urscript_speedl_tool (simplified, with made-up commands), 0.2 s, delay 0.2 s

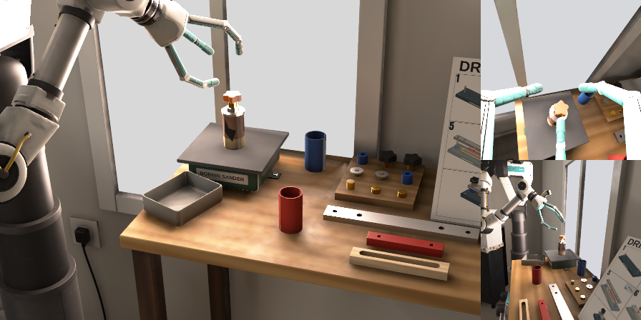R -58 531 1402, 55 66 51, 53 19 -83, 69, tips 0 -41 200, 36 20 200, -36 20 200. Camera 777, -2 47 88, 100 3 0

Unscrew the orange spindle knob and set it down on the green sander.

speedl(in_tool([-0.009, 0.007, 0.017, -0.10, -0.27, 0.05]), a=5)
rq_move(173)
set_thumb([0.000, 0.044, 0.000])
set_index([-0.039, -0.020, 0.000])
set_middle([0.039, -0.021, 0.000])
